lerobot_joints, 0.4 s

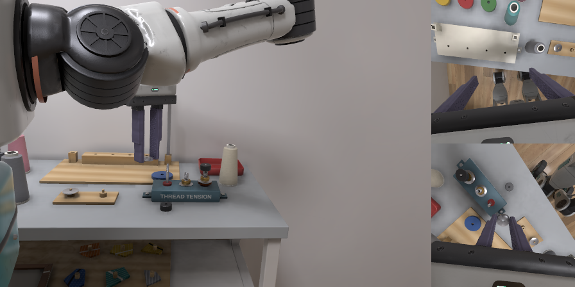R joints -32 110 33 121 -75 81 13, 365 -350 105, 0 0 -100, -45 89 0, 32. L joints 112 24 -86 106 -67 97 -96, 369 54 208, 0 0 -100, 0 -100 0, 128. Torso joints 290. Base. Camera -343 -218 316, 89 -38 -24, -38 -92 6
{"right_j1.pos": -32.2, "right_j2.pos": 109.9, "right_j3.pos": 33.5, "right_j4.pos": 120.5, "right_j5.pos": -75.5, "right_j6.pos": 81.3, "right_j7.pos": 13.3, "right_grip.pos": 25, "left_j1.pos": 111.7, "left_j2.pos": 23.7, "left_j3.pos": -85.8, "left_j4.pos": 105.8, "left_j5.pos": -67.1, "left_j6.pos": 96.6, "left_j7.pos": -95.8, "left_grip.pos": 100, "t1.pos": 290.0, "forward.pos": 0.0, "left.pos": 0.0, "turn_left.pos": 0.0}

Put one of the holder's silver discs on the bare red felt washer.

{"right_j1.pos": -28.8, "right_j2.pos": 101.2, "right_j3.pos": 32.1, "right_j4.pos": 118.0, "right_j5.pos": -79.8, "right_j6.pos": 88.1, "right_j7.pos": -36.6, "right_grip.pos": 20, "left_j1.pos": 111.8, "left_j2.pos": 23.6, "left_j3.pos": -85.8, "left_j4.pos": 105.8, "left_j5.pos": -67.1, "left_j6.pos": 96.6, "left_j7.pos": -95.8, "left_grip.pos": 100, "t1.pos": 289.9, "forward.pos": 0.0, "left.pos": 0.0, "turn_left.pos": 0.0}
